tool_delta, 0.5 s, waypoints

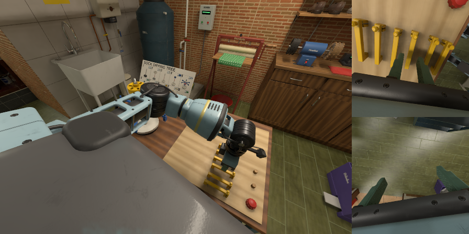R 517 226 -86, 0 100 1, 15 -1 99, 110. L 211 524 254, 1 100 0, -50 0 -86, 29. Base. Head 39 44. Camera 1424, 0 69 72, 100 0 0

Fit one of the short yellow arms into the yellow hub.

R500500500 L499499542500500501500 E500500
